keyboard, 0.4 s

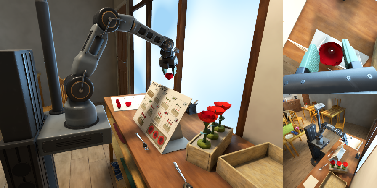R 175 159 1006, 23 89 39, 85 1 -52, 49. Base. Camera 500, 0 28 96, 100 0 0

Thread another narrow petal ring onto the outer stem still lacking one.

> d58 f18 s73 e7 x10
